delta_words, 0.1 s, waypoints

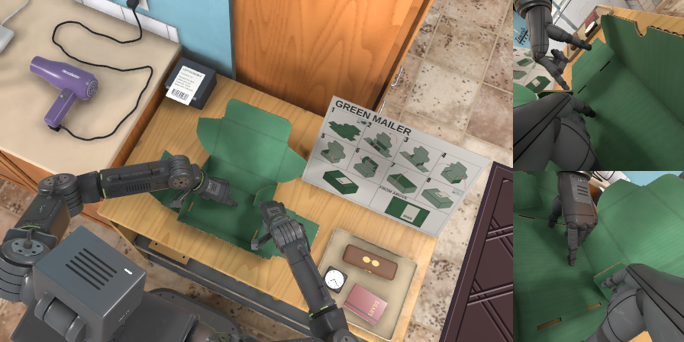R 47 1407 385, -8 100 -2, -24 0 97, 61, tips 13 -10 103, 13 90 103, 5 36 62, -8 34 55, -18 33 50. L -83 1440 454, 3 99 11, -96 0 27, 63, tips 13 13 102, 13 -90 103, 5 -37 62, -8 -34 55, -18 -33 50. Base. Camera 2230, 2 94 35, 100 -2 0

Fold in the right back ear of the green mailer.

R left 17 down 7 away 15 tipaway 1 cw 7 tipright 2t501500500i501501500m500500500r500500500l500500500 L left 3 down 10 tipnear 1 close 15t500494501i502515504m500500500l500500500 B500500500
